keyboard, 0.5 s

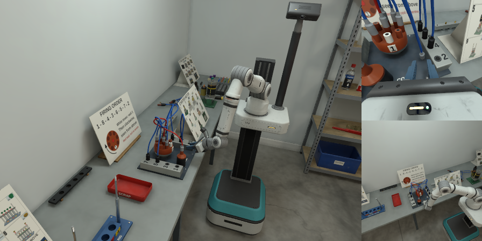R 108 842 1322, -67 50 54, 57 -11 82, 26. Base. Camera 1716, 3 45 89, 100 -6 0

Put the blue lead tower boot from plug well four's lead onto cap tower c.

> a5 f6 w4 e2
